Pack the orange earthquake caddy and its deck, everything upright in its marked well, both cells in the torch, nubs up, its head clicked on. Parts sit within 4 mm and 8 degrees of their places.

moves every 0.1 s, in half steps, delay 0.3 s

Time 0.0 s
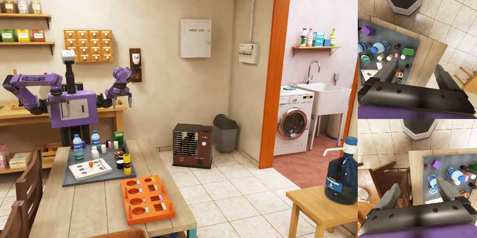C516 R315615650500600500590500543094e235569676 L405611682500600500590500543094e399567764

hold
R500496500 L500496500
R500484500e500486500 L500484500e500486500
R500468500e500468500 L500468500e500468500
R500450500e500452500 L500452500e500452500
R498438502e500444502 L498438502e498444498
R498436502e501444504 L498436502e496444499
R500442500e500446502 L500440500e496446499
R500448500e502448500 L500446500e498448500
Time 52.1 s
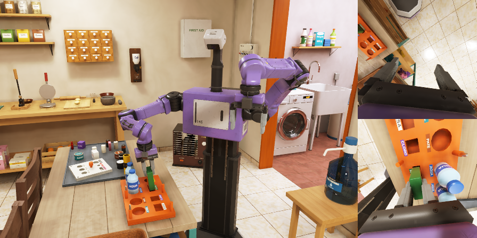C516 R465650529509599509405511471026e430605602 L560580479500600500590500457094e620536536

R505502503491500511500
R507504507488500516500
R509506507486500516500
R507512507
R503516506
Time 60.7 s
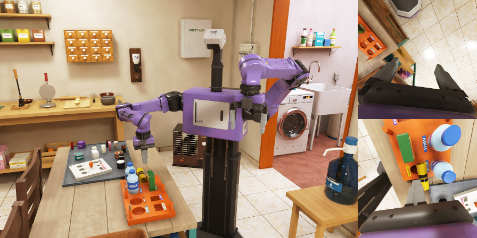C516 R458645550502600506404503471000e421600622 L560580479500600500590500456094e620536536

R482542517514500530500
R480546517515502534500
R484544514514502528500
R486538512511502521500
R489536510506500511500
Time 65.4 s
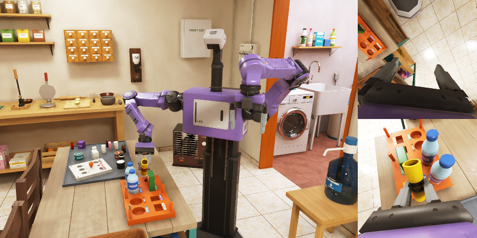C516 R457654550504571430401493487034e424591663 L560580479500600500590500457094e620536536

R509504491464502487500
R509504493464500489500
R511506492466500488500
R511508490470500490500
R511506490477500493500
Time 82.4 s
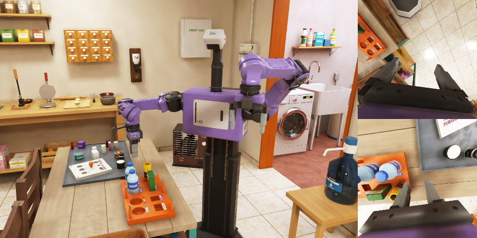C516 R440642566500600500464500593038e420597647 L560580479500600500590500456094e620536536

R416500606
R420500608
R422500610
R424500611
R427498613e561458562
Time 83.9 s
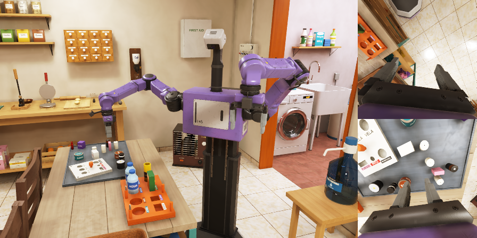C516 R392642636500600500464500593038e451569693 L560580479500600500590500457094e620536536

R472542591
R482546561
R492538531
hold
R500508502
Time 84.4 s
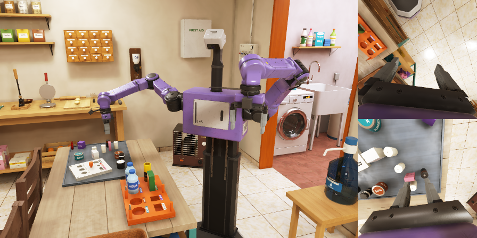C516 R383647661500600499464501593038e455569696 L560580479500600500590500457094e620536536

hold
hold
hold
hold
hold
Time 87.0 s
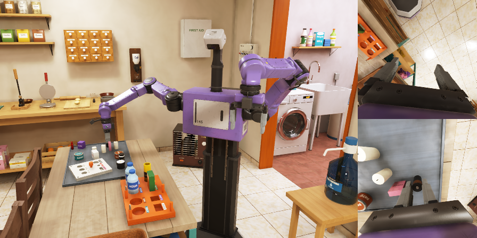C516 R382664665500600500464500593027e452575696 L560580479500600500590500457094e620536536

R501452496e510476501
R506422483
R513400462
R521400433
R528410411
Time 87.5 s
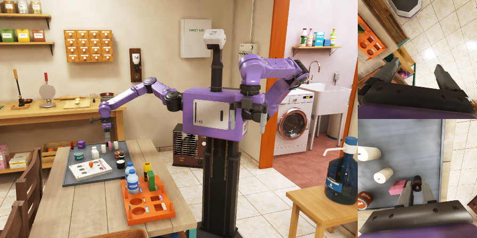C516 R382661665500600500464500593024e453574696 L560580479500600500590500457094e620536536

R534430394
R541446385e484486484
R546460381e475492481
R550468378e469498478
R554476378e462506475
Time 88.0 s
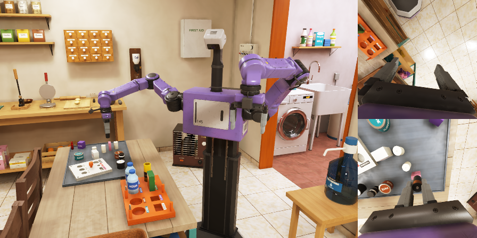C516 R385643653500600500464500593024e455568695 L560580479500600500590500457094e620536536

R556482379
R560488381
R562492380
R567494382502500500500
R571496383e436530442
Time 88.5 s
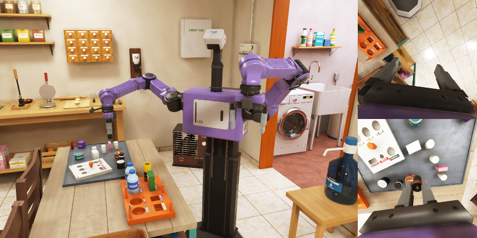C516 R396635628500600500464500593024e448568691 L560580479500600500590500457094e620536536

R573498385504500497500e430544431
R575500387e429566421
R578500388504500497500e431574411
R582500392e436574400
R585502396504500497500e446568388
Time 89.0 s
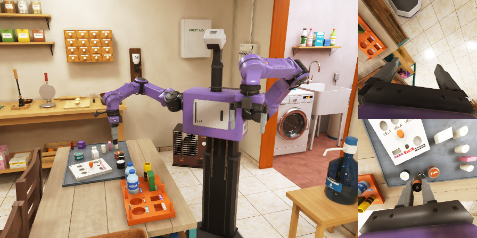C516 R411634601500600502464498593024e435574680 L560580479500600500590500457094e620536536

R589500395504500497500e453564381
R591498397e465554374
R593498398504498499500
R594500402504498499500
R596500406504500497500
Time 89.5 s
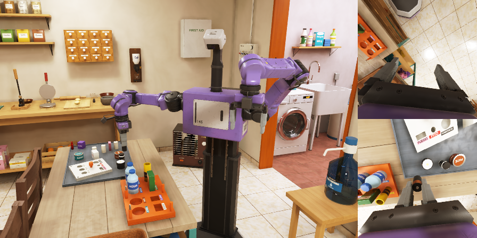C516 R427634580502600504464496593024e422590658 L560580479500600500590500456094e620536536

R595502412504500497500
R590504421504500497500
R574506437
R554510454504500497500
R533510473
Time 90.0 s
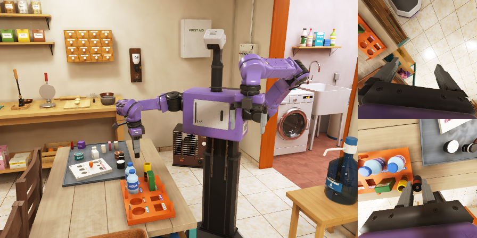C516 R449634557503600508464493593024e420597630 L560580479500600500590500457094e620536536

R516508488
hold
hold
hold
hold
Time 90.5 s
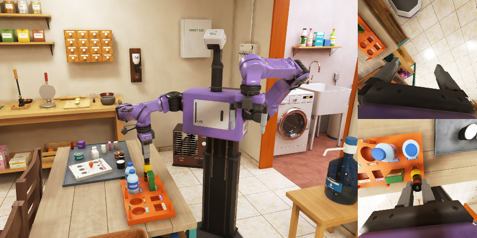C516 R460636548504599511464491593024e423600616 L560580479500600500590500457094e620536536

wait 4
R498502500
R498506500
R498510500
R500510500
R500506498
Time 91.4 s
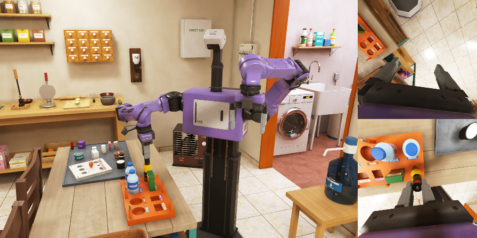C516 R460636548504599511464492593024e423600616 L560580479500600500590500457094e620536536

R499502496
R500502498494500503500
R500502500489500506500e498514514
R501502504483500506500
R503504506483500506500
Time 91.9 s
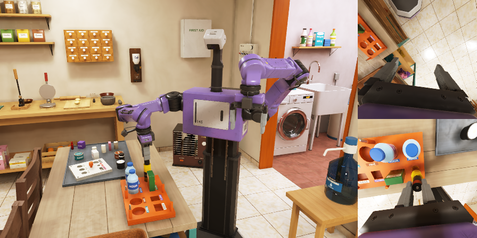C516 R460638547504599511464491593024e423601616 L560580479500600500590500457094e620536536

R503510506
R503520504
R500528502498500500500
R500532502
R500530502
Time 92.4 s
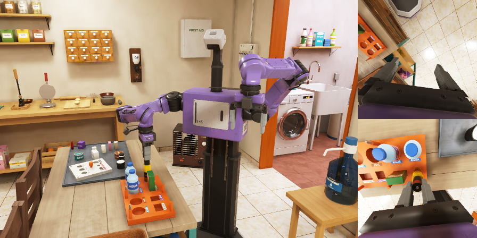C516 R460639548500600501464499593024e422603620 L560580479500600500590500457094e620536536

R500524502
R500514500
hold
hold
hold
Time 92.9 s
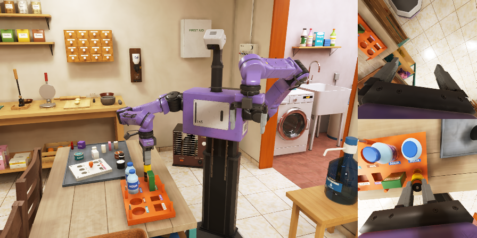C516 R460645548500600500464500593024e423606621 L560580479500600500590500457094e620536536

hold
R500500500500500500511
hold
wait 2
R489492510
R471480524
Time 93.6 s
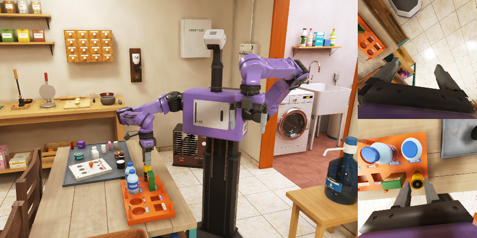C516 R460646548500600500464500593035e423606621 L560580479500600500590500457094e620536536

R444472546500500500529
R422478567
R408488581
R403496590
R404500592
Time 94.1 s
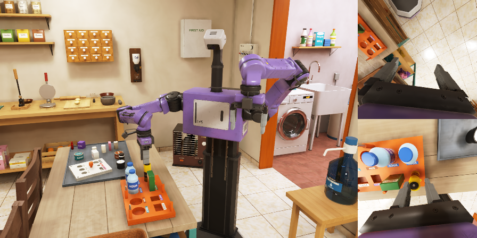C516 R456643551500600500464500593053e421604626 L560580479500600500590500457094e620536536

R406502596
R410508597
R413516599
R422532595
R433550584
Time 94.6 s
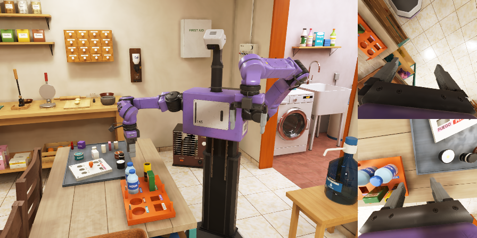C516 R438642567500600500464500593064e421594652 L560580479500600500590500456094e620536536

R452560565
R471558538
R486544518
R495526507
R498510502
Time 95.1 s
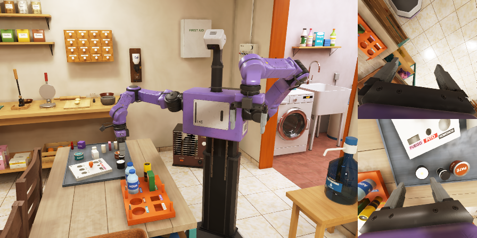C516 R420650588500600500464500593064e428583671 L560580479500600500590500457094e620536536

hold
hold
hold
hold
hold
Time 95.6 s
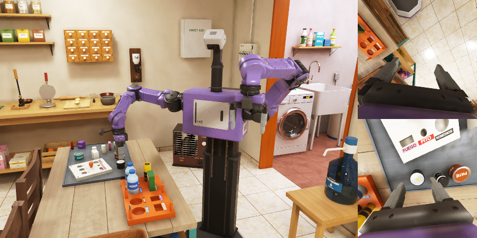C516 R418655591500600500464500593064e429583672 L560580479500600500590500457094e620536536

R500516500
R502532500
R502546500
R502550500
R500550500
R500546500
R500530500
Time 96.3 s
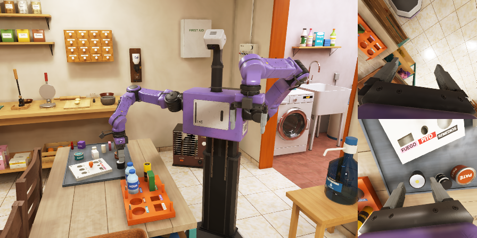C516 R419659590500600500464500593064e428584671 L560580479500600500590500457094e620536536

hold
hold
hold
hold
hold
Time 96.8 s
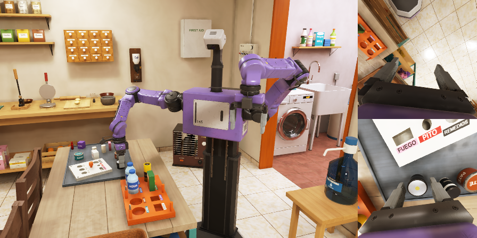C516 R419668590500600500464500593064e427586669 L560580479500600500590500457094e620536536

hold
R500500500500500500476
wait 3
R502482500500500500490
R502452498500500500490
R507416491500500500490e508478511
R513392480e503484504
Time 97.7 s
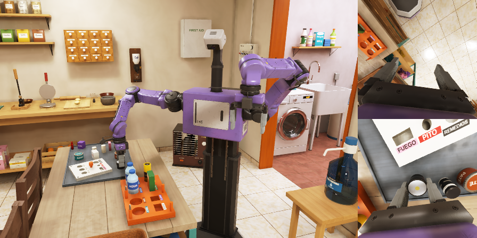C516 R419668590500600500464500593046e427586669 L560580479500600500590500457094e620536536

R529386464
R544394441500500500500
R560414423
R574438409502500500500
R583460402504500497500
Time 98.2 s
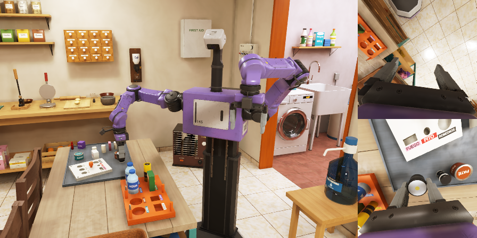C516 R421651588500600500464500593046e428583670 L560580479500600500590500457094e620536536

R591480399508500497500
R595490400508500497500
R600498402508500497500
R596500408508500497500e507536358
R592504419508500497500e517532371
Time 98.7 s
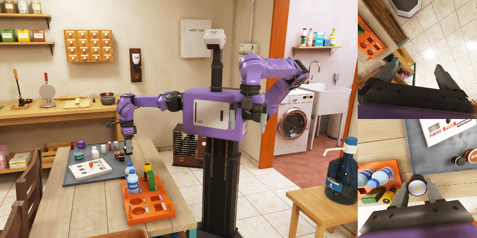C516 R434639572500600501464499593046e421594650 L560580479500600500590500457094e620536536

R576506435508500497500
R556510452508500497500
R534510471508500497500
R516508486
hold
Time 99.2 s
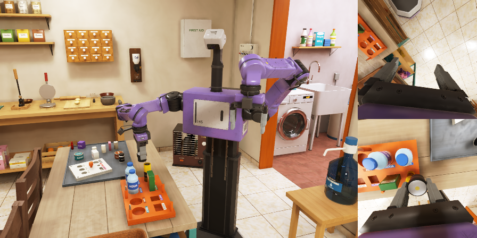C516 R456639551503600509464493593046e422602621 L560580479500600500590500457094e620536536

hold
hold
hold
hold
hold
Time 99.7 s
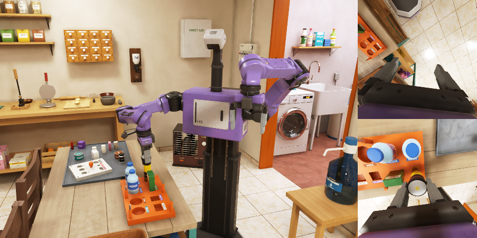C516 R460640547504599512464490593046e424602615 L560580479500600500590500456094e620536536

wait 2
R500504502
R502506502
R502510502
R500508502
R501506504
R501504506498500500500
R503504506492500501500
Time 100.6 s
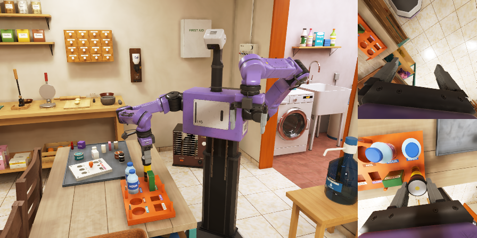C516 R460641547504599512464490593046e424603615 L560580479500600500590500457094e620536536

R503504504486500504500
R503504504483500506500
R501504504483500506500
R500506502487500506500
R500510500
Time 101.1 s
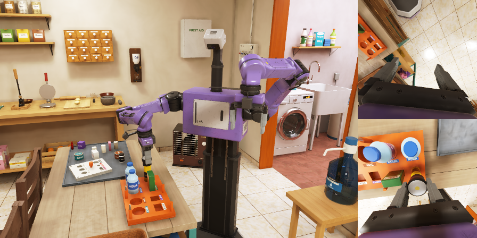C516 R461642548503600507464494593046e423604618 L560580479500600500590500457094e620536536

R500512498
R500512498
hold
R498512500
hold
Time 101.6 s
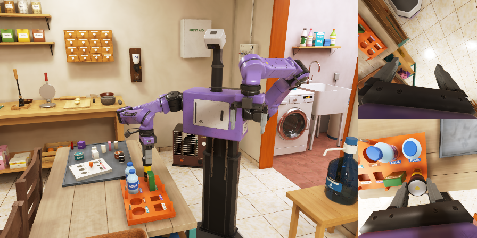C516 R461643548500600500464500593046e423605621 L560580479500600500590500457094e620536536

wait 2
R500518500
R500524500
R500530500
R498534500
R498530500502500498500
hold
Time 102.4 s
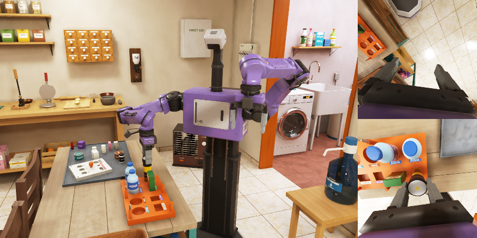C516 R461643548499600499464500593046e423606621 L560580479500600500590500457094e620536536

hold
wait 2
R498518498
R498508498
R498502498
R498496500
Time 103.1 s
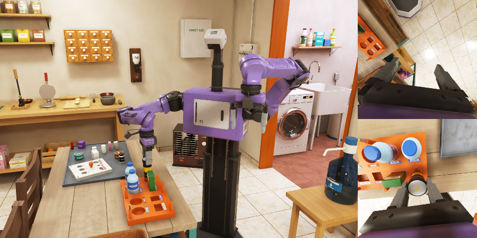C516 R461644548500600500464500593046e423606621 L561580479500600500590500457094e620536536

R500490500
R500486500
hold
hold
hold
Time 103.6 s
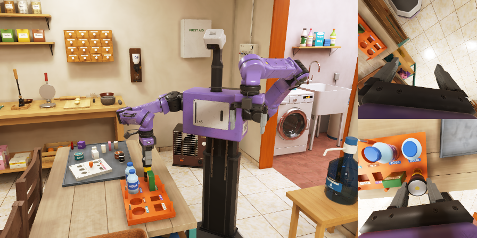C516 R461643548501600500464500593046e423606621 L560580479500600500590500457094e620536536

hold
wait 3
R500502500
R500506500
R500508500
R500508500
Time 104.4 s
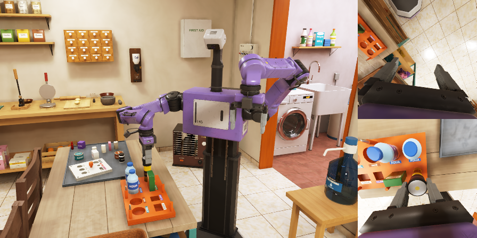C516 R461642548500600500464500593046e423605621 L560580479500600500590500457094e620536536

hold
R500502500500500500511
hold
R500494502
R500468502
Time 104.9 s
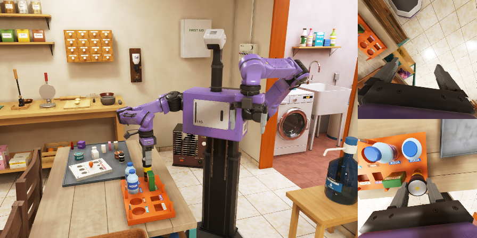C516 R461644548500600500464500593051e423606621 L560580479500600500590500457094e620536536

R495438505
R468422520
R439428541500500500511
R411452559e484468587
R395476571e490476602
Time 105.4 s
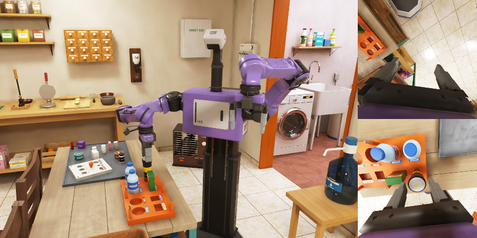C516 R460638549500600500464500593057e422604621 L560580479500600500590500457094e620536536

R385492574
R383498577
R385500576
R385500576
R385500576
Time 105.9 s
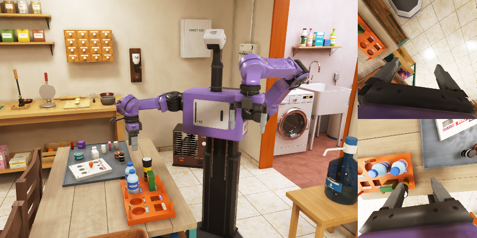C516 R440630561501600500464500593068e419596637 L560580479500600500590500456094e620536536

R383500577
R383500577
R385500574
R385500574
R385502574
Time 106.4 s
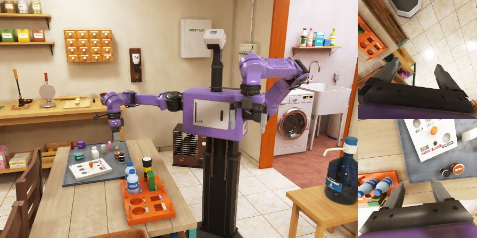C516 R415630577501600500464500593068e422589658 L560580479500600500590500457094e620536536

R383506577
R385510576
R385514574500500502500
R385520574
R387528572
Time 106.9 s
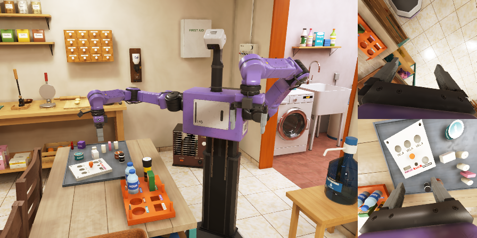C516 R390630593501600500464500593068e426585667 L560580479500600500590500457094e620536536

R389536572
R394550569
R400562564
R417580554
R435590541
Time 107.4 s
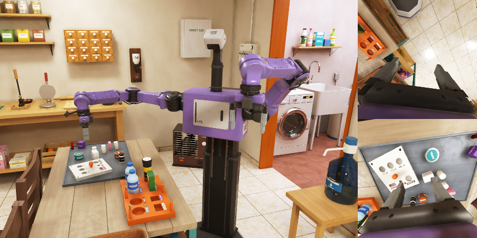C516 R366636608501600500464500593068e426586667 L560580479500600500590500457094e620536536

R459584526
R479566511
R492540501
hold
hold
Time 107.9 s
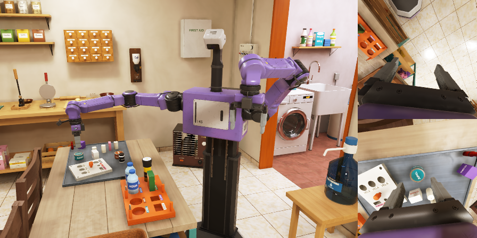C516 R351652618501600500464500593068e423590661 L560580479500600500590500457094e620536536

hold
hold
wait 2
R502516500
R502530498
R502544498
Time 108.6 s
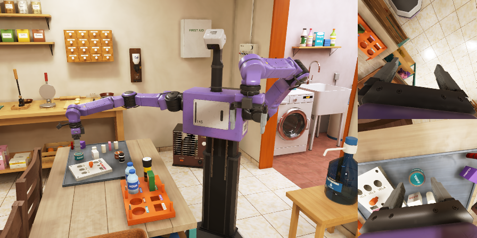C516 R350656618500600500464500593068e423591659 L560580479500600500590500457094e620536536

R502546498
R502546500
R500540500
R500528500
hold
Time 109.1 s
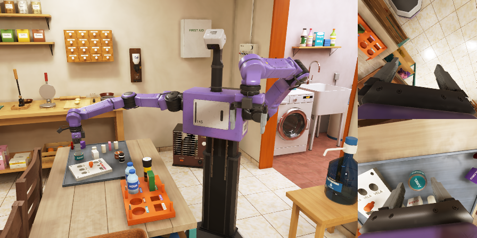C516 R351663618500600500464500593068e423592658 L560580479500600500590500457094e620536536

hold
hold
hold
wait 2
R500500500500500500494
hold
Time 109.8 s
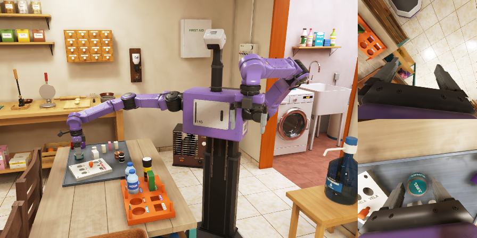C516 R351667618500600500464500593068e422593657 L560580479500600500590500457094e620536536

R500500500500500500494
hold
R500498500500500500494
hold
R500498500500500500495
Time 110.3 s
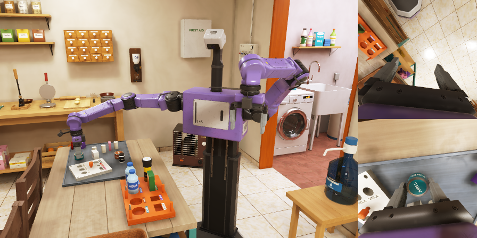C516 R351667618500600500464500593056e422593657 L560580479500600500590500457094e620536536

hold
R502482500500500500494
R505450495
R516418482
R535400459
R554402436
